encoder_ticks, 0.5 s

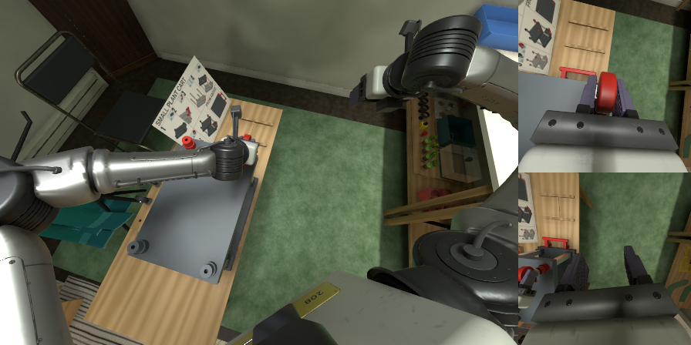R joints 44 86 -25 138 -103 100 76, 369 -416 529, 36 -21 -91, -49 -87 0, 58. L joints 98 7 -114 109 41 -49 -96, 478 -128 385, 49 -48 -72, -70 -72 0, 26. Torso joints 509. Base. Head -29 69. Camera 209 -27 872, 32 -17 -93, -48 -88 0
2546,3025,1760,3616,876,3182,2912,58,3159,2129,748,3287,2515,1486,950,26,509,0,0,2048,1723,2831

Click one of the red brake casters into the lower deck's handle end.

2545,3027,1760,3617,877,3181,2912,58,3137,2126,740,3279,2487,1486,958,0,509,0,0,2048,1724,2831
